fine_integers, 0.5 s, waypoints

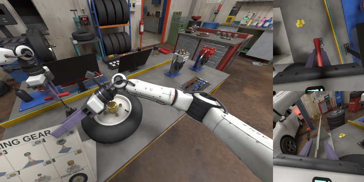R 300 262 1053, -51 77 -38, 82 29 -49, 50. L 523 466 973, 0 0 -100, 92 39 0, 21. Base. Head 0 43. Camera 153 0 1366, 73 0 -68, 0 -100 0
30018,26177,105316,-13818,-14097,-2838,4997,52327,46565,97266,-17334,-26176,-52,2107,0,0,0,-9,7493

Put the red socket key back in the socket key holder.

29923,26176,105316,-13814,-14101,-2840,4997,52368,46573,96577,-17365,-26155,-45,0,1,-5,-1,-12,7484
